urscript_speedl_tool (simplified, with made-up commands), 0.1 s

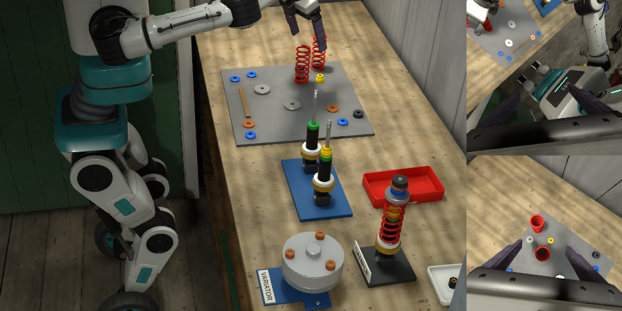R 217 968 1780, 28 94 20, 58 0 -81, 115. L -125 657 1784, -22 91 -36, -36 -42 -83, 128. Base. Camera 1124, 0 62 78, 100 1 0

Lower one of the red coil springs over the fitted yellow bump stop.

right: speedl(in_tool([-0.023, 0.000, 0.062, 0.00, 0.00, 0.00]), a=5)
right: rq_move(26)
left: speedl(in_tool([0.000, 0.000, 0.000, 0.00, 0.00, 0.00]), a=5)
left: rq_move(0)
set_base([0.000, 0.000, 0.00])
